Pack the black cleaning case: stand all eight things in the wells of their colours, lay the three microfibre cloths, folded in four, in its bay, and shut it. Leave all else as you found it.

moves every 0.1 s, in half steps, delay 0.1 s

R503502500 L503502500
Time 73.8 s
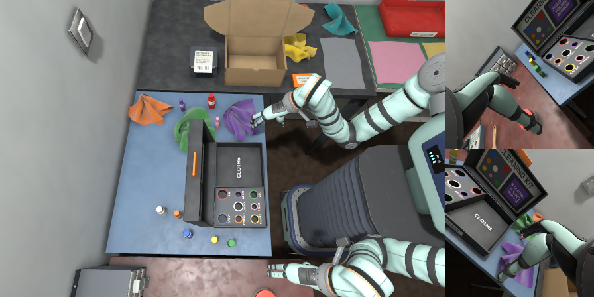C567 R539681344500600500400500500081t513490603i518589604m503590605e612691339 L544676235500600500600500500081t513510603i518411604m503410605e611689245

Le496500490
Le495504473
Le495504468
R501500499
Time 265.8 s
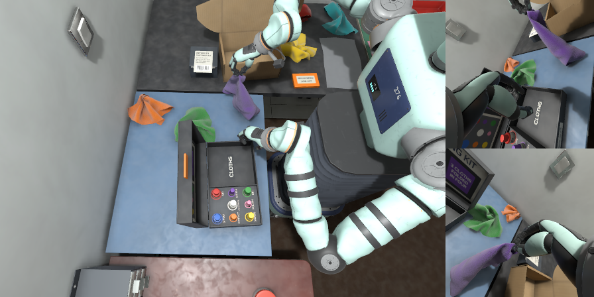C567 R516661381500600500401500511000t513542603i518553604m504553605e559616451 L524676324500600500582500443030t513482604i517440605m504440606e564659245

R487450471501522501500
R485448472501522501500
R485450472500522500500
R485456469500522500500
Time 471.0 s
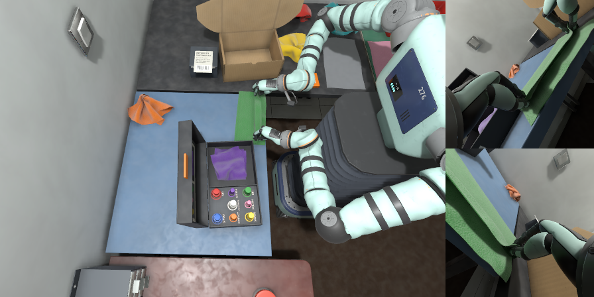C567 R537713399468592523406466508000t514533605i519540605m504539604e605670454 L536713347459590513582542462000t513468605i518461605m504459606e572662261

L504502498
L504502498
R503500500
hold
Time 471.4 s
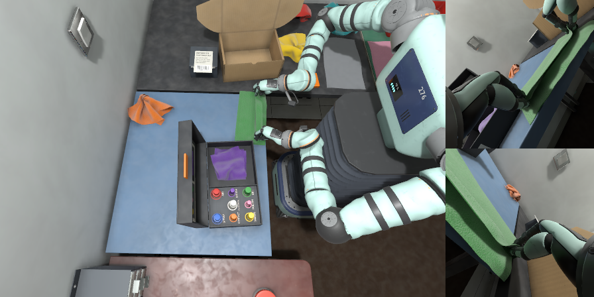C567 R538713399468592523406466508000t514533605i519540605m504539604e605670454 L537714347459590513582542462000t513468605i518461605m504459606e573663261

hold
R501502499
Lt503472487
Rt500513495i498493497m499502500 Lt502481492i499508496m500504497
Rt499498498i500508500m499513501 Lt500499497i500490501m499491499
Rt499488500i499517501m499516501 Lt500512499i500482501m500483499
Rt499485500i499520501m500519501 Lt499514499i499481500m500483499
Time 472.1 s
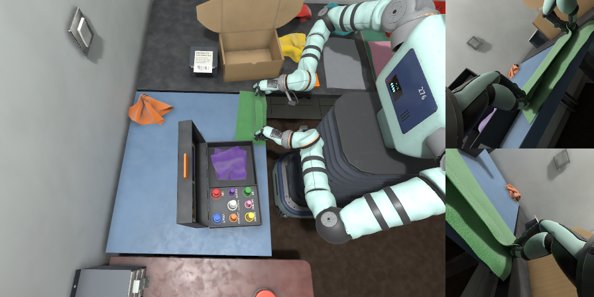C567 R538713399468592523406466508000t514533605i519541605m504540604e605670454 L537714347459590513582542462000t513468605i519461605m504458606e573663261

Rt500486500i499516499 Lt500515500i498484499m500487499
Rt500493500i499507499m500506500 Lt500507500i499493500m500494500
Rt500498500i500501499 Lt500502500m500498500
hold
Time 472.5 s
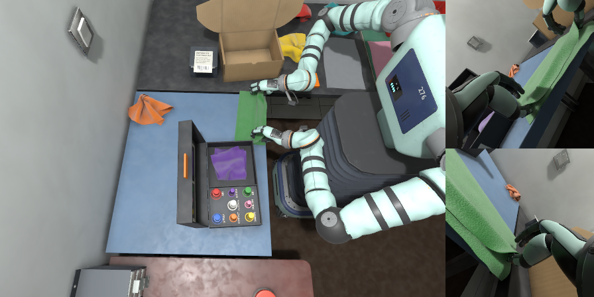C567 R538713399468592523406466508029t513519604i518560605m504560605e605670454 L537714347459590513582542462029t513481604i517440605m503440605e573663261

Rt500501500 Li500501500
L501500499
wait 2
R503500500 L503500500
hold
R504500498
R506500497e494496500 L507500498
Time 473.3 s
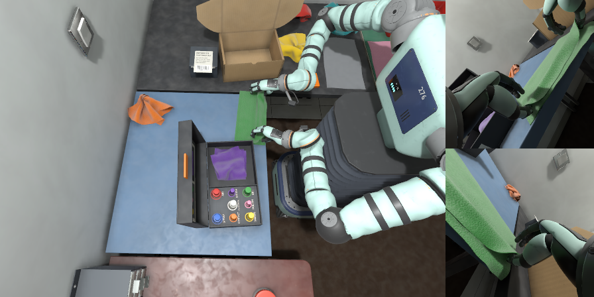C567 R538713399468592523406466508028t513519605i518560605m503559605e605670454 L537713348459590513582542462029t513481604i517440605m503440605e573663261

R513498498 L513500498
R520498500 L518498498
R523498499 L524496498
R525496499 L525496499e504504498
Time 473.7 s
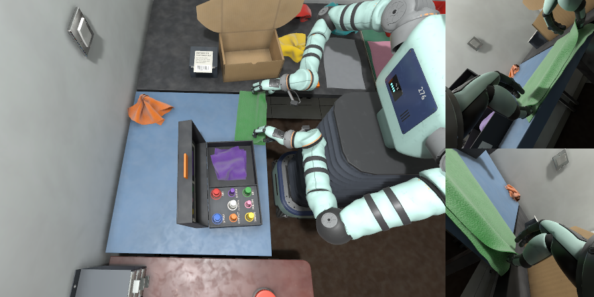C567 R540713399468592523406466508028t513519605i518560605m503559605e606670455 L539713347459590513582542462029t513481604i517440605m503440605e574664260

R527496498 L525498499e503502500
R524494498 L525496499500502497500
R514486500500496494500 L517488500497508494500
R506476500498494490500 L507478498496516490500
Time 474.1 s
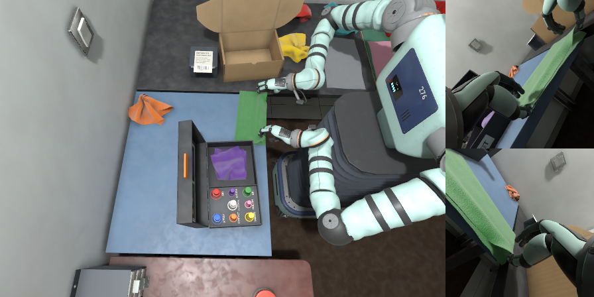C567 R546711399468592523406466508028t513519605i518560605m503559605e610670456 L545712348460591513582542461029t513481604i517440605m503440605e575665260

R497468500497492489500 L500472497494520486500
R493462499494490486500e478460520 L499468499491524483500
R493460499494490486500e474454522 L499466499493526482500
R493460502497490486500 L499466499494524483500
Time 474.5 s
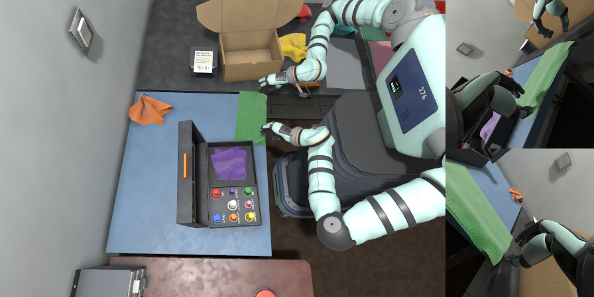C567 R546706399474595520404473503028t513519605i518560605m503559605e607664460 L546707347469594514580533450029t513481604i517440605m503440605e569654257

R494464500495490487500 L499468499493522485500
R496470499496492490500 L499474499494518486500
R497478500497494492500 L500482500497512492500e486450500
R500488500 L500490500498508496500
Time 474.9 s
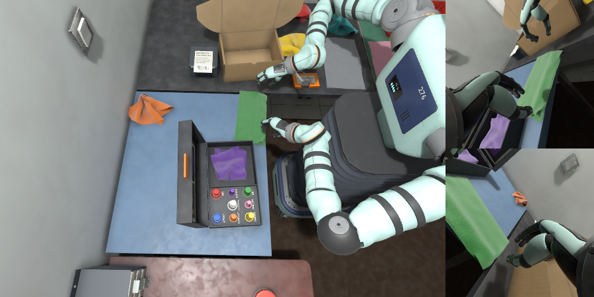C567 R544696399483598514401484496028t513519605i518560605m503559605e603656463 L545699347485598513572520433029t513481604i517440605m503440605e564640255

L501496499
R501500499500500500500
hold
hold
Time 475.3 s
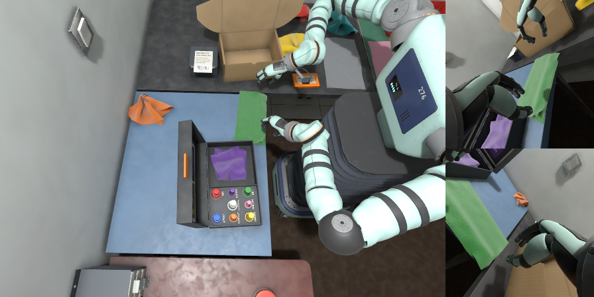C567 R544695399485598513401486495028t513519605i518560605m503559605e603654464 L545697348487598512570518431029t513481604i517440605m503440605e563636255

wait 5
R501498499500498500500 L500504500499504499500t500506500i500493500m500494500
R499496499499494499500 L497504500499506499500t500511500i500489500m500490500
R496492496497490497500 L494504500499512499500
R494486494497484497500 L492506500497518497500m500494500
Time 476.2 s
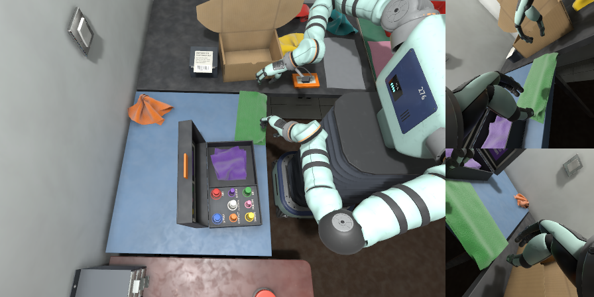C567 R543694399486598512401487492028t513519605i518560605m503559605e603653464 L545698348488599512567517428042t513488604i517433605m503433605e563635255

R493482496497480497500 L487508499494522497500
R490478496494476497500 L487510499494526497500
R489476495493474496500 L486510500496528496500
R489474495496474496500 L484508499496530496500
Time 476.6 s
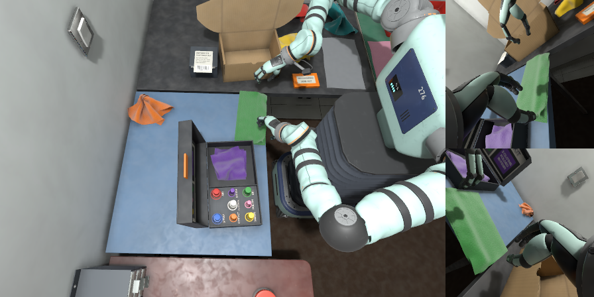C567 R541689398487599507404489476028t513519605i518560605m503559605e603646467 L542700348493599510553512416050t513492604i517430605m503429605e561629257

R489474495496474496500 L484510499494530497500
R489476495493474496500 L483514500494528497500
R489476495493474496500 L483522500494528497500
R490476493496474496500 L480532500496526499500
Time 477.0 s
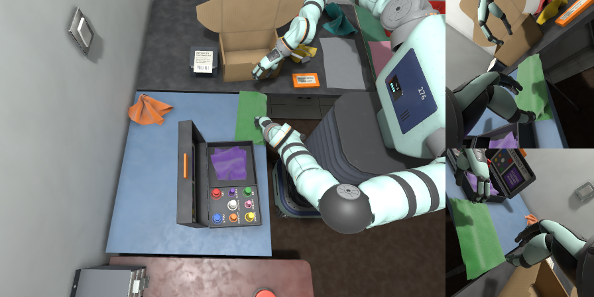C567 R538684397490599500410491457028t513519605i518560605m503559605e603638470 L538702348497600507533508406050t513492604i517430605m503429605e558618264

R491480495496478496500 L479536499496524499500
R493484496494484497500 L483534498496520499500
R496490496496490499500 L489524497497514500500
R498494496500494500500 L494516497500508500500
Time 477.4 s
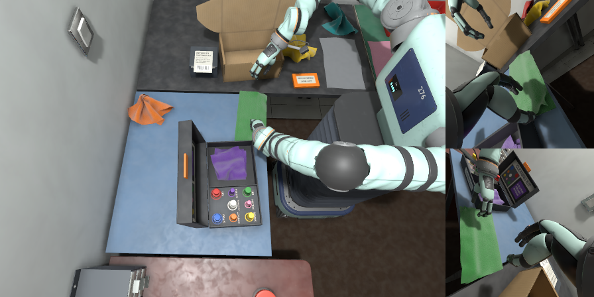C567 R536679396492600495417491445028t513519605i518560605m503559605e602632470 L533710348499600504516504401050t513492604i517430605m503429605e556610283

R501498496500496500500
R503500497
hold
hold
L504504498
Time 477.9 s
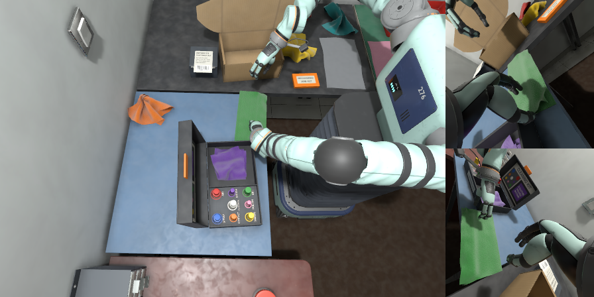C567 R536679395493600495419491443028t513519605i518560605m503559605e602631470 L532711348499600505514505401050t513492604i517430605m503429605e556610286

L504506498
L501510499
L501512499
L504516498
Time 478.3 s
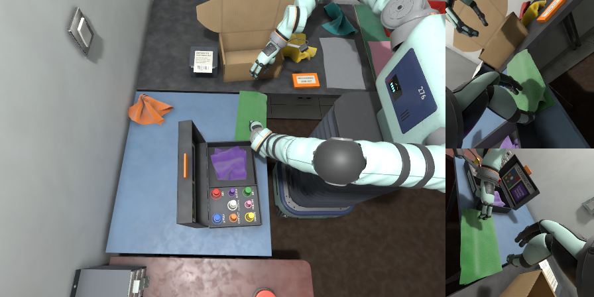C567 R536679395493600495419491443028t513519605i518560605m503559605e602631470 L532712348499600504514505401050t513492604i517430605m503429605e556611286

L504518498
L503514497
L503510497
L503508497
